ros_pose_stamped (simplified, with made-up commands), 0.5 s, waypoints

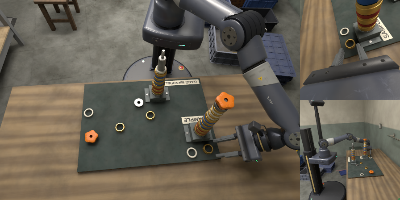R 619 265 39, 16 -75 -64, -98 -21 0, 41. Base. Camera 820 31 674, -47 -5 -88, -18 98 4
pose: {position: {x: 0.6194, y: 0.2652, z: 0.0386}, orientation: {x: 0.702, y: -0.571, z: 0.330, w: 0.266}}
gripper: {position: 0.0408}
base: {forward: 0.0000, left: 0.0000, turn_left: 0.000}

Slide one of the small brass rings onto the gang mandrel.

pose: {position: {x: 0.6241, y: 0.2433, z: 0.0275}, orientation: {x: 0.703, y: -0.571, z: 0.330, w: 0.265}}
base: {forward: 0.0001, left: -0.0001, turn_left: 0.000}
